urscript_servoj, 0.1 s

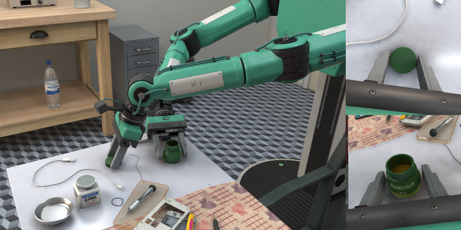R joints 65 16 -84 64 132 -25 109, 735 107 22, 27 89 -36, 96 -29 1, 58. L joints 82 -3 -101 24 90 -56 17, 883 50 16, 39 -9 -92, -20 -98 1, 44. Torso joints 531. Camera 1153 827 564, -45 -77 -45, -87 49 2
servoj([1.1339, 0.2779, -1.4638, 1.1239, 2.3119, -0.4313, 1.8980]) # right
rq_move(121) # right
servoj([1.4342, -0.0450, -1.7690, 0.4159, 1.5754, -0.9714, 0.3044]) # left
rq_move(153) # left
set_torso([0.531])

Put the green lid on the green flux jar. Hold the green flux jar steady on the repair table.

rq_move(191) # right
servoj([1.4326, -0.0506, -1.7646, 0.4031, 1.5787, -0.9751, 0.2956]) # left
rq_move(230) # left
